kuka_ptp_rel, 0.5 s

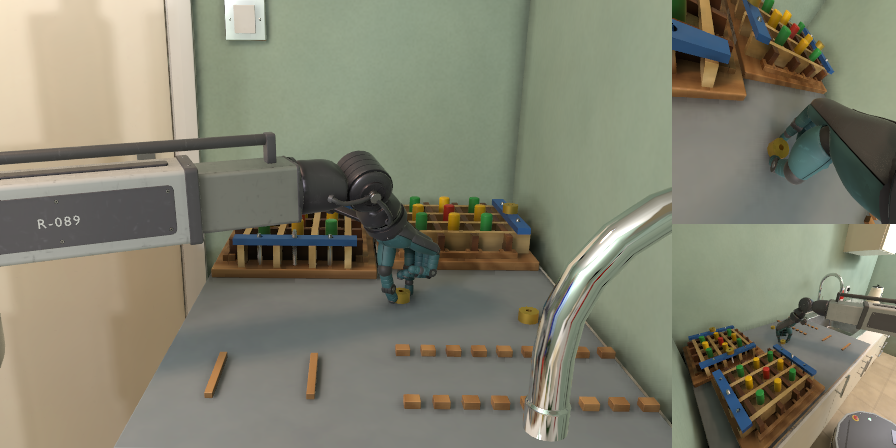R joints -5 91 109 17 -57 -29, 728 113 941, 1 0 -100, 88 48 0, 8, tips 15 26 122, 15 66 123, 6 34 83, -8 31 75, -17 31 67. Torso joints 629. Base. Camera 367 -769 1338, 26 92 -29, 96 -27 1

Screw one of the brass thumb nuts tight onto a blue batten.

PTP_REL {A1 -0.24, A2 2.40, A3 0.4, A4 -0.56, A5 -2.23, A6 1.05}
GRIP(0.0)
SET_middle({middle_x 0.1, middle_y -2.0, middle_z -6.4})
SET_ring({ring_x 0.3, ring_y -1.7, ring_z -5.6})
SET_little({little_x 0.5, little_y -1.3, little_z -6.5})
